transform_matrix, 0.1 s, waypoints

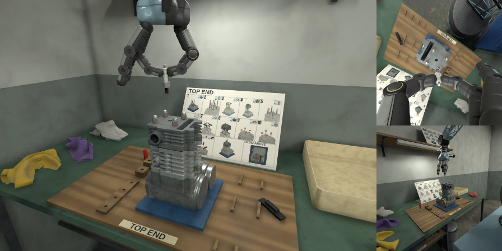R 629 -111 379, -1 3 -100, -58 82 3, 5, tips 0 -16 157, 30 94 177, 0 12 160, -30 95 176. Base. Camera 204 -407 442, 82 45 -35, 48 -88 -1
matrix: -0.816 -0.578 -0.012 0.629 -0.579 0.815 0.028 -0.111 -0.007 0.030 -1.000 0.379; gripper: 0.005; thumb: 0.000 -0.016 0.157; index: 0.030 0.094 0.177; middle: 0.000 0.012 0.160; ring: -0.030 0.095 0.176
base: 0.000 0.000 0.000

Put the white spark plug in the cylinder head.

matrix: -0.778 -0.628 -0.019 0.626 -0.629 0.777 0.022 -0.119 0.001 0.029 -1.000 0.357; gripper: 0.000; thumb: 0.000 -0.010 0.154; middle: 0.000 0.001 0.155; ring: -0.030 0.094 0.177
base: 0.000 0.000 -0.001
